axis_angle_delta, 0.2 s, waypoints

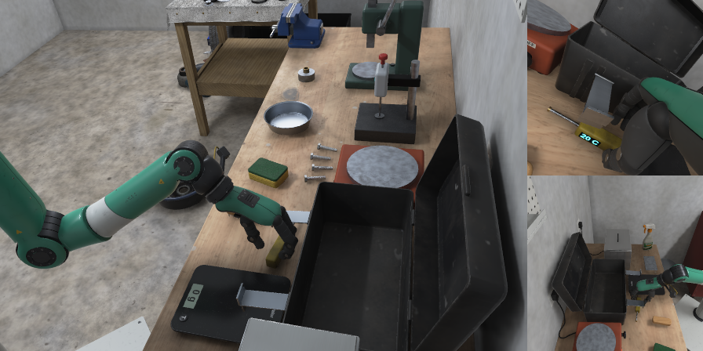R 562 -263 49, 8 -11 -99, 55 -82 14, 44, tips 21 26 153, 30 90 155, 6 91 154. Camera 263 -901 832, 33 70 -64, 86 -50 -10

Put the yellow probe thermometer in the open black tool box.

position: 0.1 -0.2 -1.7; rotation: -0.50 -0.86 0.01 0.1; gripper: 4.5; thumb: 0.0 0.0 0.0; index: 0.0 0.0 0.0; middle: 0.0 0.0 0.0
